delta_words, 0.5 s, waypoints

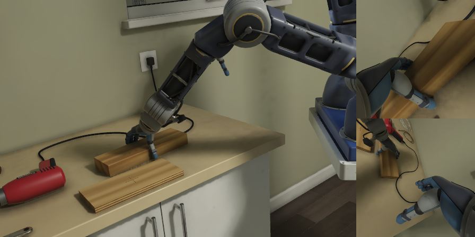R 90 252 1171, 0 100 0, -99 0 17, 81, tips 13 -10 103, 18 89 104, 3 90 105, -11 90 102. L -153 439 1018, -11 99 13, 63 17 -76, 81, tips 13 15 100, 18 -98 99, 3 -99 99, -11 -101 96. Camera 461, -3 32 95, 99 10 0

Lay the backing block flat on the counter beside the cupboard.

R right 0 L right 1 down 6 tipaway 0t500506498i500496498m500504503r500505503
